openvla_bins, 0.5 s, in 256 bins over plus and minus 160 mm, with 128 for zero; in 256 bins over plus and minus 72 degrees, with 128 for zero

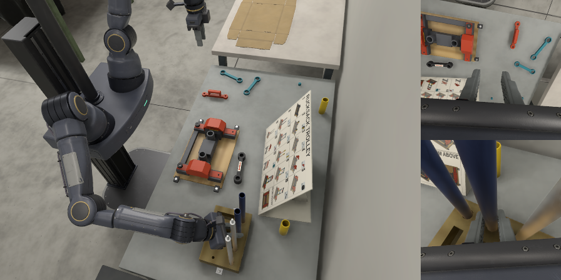R 97 319 1020, 81 20 56, 22 77 -59, 20. L -35 -384 1116, 14 60 79, 23 -79 56, 33. Base. Camera 1095, -10 -59 -80

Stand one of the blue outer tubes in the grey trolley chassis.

99 89 110 126 123 125 1 128 128 128 128 128 128 77 128 128 128
